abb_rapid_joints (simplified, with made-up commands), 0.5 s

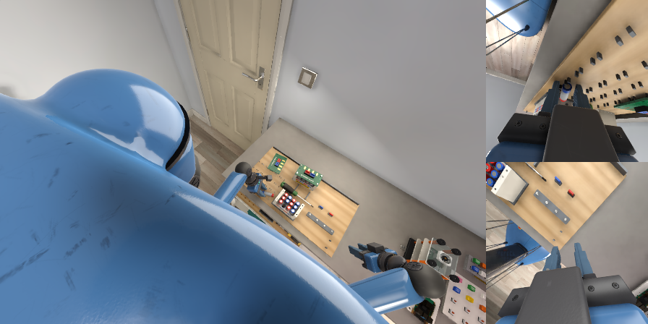R joints 27 -9 124 20 -111 -71, 377 -288 156, 19 25 -95, 78 -62 0, 30. L joints 8 -18 105 30 -80 101, 362 147 27, 19 -46 -87, 92 38 0, 30. Torso joints 766. Base. Camera 79 43 874, 36 32 -88, 66 -75 0
T_ROB_R: MoveAbsJ [27.0,-8.8,124.0,19.5,-110.5,-71.0], v10, fine, tool0;
T_ROB_R: g_MoveTo 29.5;
T_ROB_L: MoveAbsJ [8.2,-17.6,104.8,29.5,-80.3,101.1], v10, fine, tool0;
T_ROB_L: g_MoveTo 29.5;
Set_torso [766.2];
Set_base [0.0,0.0,0.0];

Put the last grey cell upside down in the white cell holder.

T_ROB_L: MoveAbsJ [8.2,-17.5,104.6,29.5,-80.3,101.1], v10, fine, tool0;
T_ROB_L: g_MoveTo 0.0;
Set_base [0.0,-0.1,0.0];
